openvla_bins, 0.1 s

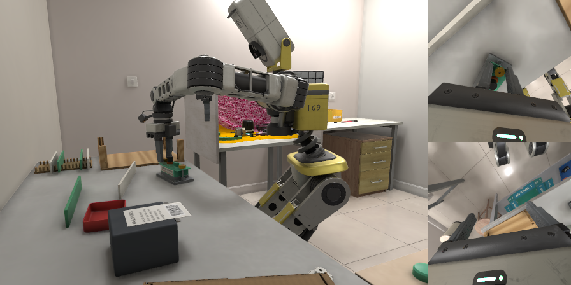R -30 -111 1295, 2 99 17, 0 17 -99, 110. L -168 51 1014, 2 99 17, 62 -14 77, 29. Base. Camera 1022, -2 -99 -17

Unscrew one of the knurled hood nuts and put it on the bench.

128 128 128 128 128 128 255 129 128 129 129 170 135 81 128 128 128
